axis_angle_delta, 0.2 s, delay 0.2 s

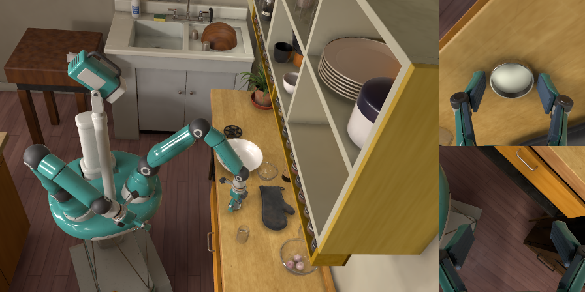R 356 62 179, 5 64 -77, 91 29 29, 96. L 320 552 15, -1 1 -100, -44 90 1, 67. Camera 1314 -213 1585, -61 39 -69, 45 89 10

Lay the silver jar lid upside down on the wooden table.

right position: 0.0 0.0 0.0
left position: 0.0 -0.1 0.3; rotation: -0.04 -1.00 0.05 0.5; gripper: 7.7
